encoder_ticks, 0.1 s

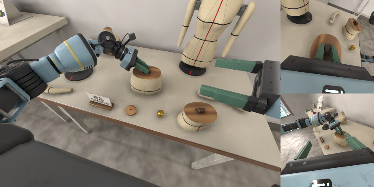R joints 69 22 -7 134 -102 79 -5, 459 -86 300, 34 91 -24, 93 -36 -3, 110. L joints 104 38 -69 75 -60 59 -62, 644 115 126, 11 -83 -54, -99 -13 0, 18. Torso joints 284. Base. Head 17 51. Camera 223 22 478, 60 18 -78, 29 -96 0
2828,2303,1969,3571,892,2952,1987,110,3235,2479,1258,2898,1371,2716,1344,18,284,0,0,2048,2238,2633

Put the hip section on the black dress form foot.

2828,2302,1968,3571,892,2952,1987,110,3238,2481,1259,2899,1371,2719,1347,2,284,0,0,2048,2238,2633
